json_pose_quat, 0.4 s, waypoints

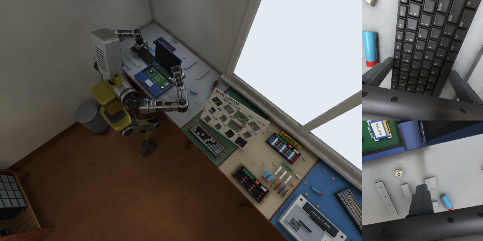R 463 -170 80, 13 0 -99, 99 1 13, 0. L 473 391 27, 0 0 -100, -100 -1 0, 110. Base. Camera -80 -847 1268, 26 32 -91, 75 -66 -2
{"right": {"position": [0.463, -0.170, 0.080], "rotation": [0.048, 0.701, 0.710, 0.047], "gripper": 0.000}, "left": {"position": [0.473, 0.391, 0.027], "rotation": [0.001, -0.710, 0.704, -0.001], "gripper": 0.110}, "base": [0.000, 0.000, 0.000]}

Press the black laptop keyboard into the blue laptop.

{"left": {"position": [0.473, 0.392, 0.027], "gripper": 0.097}}
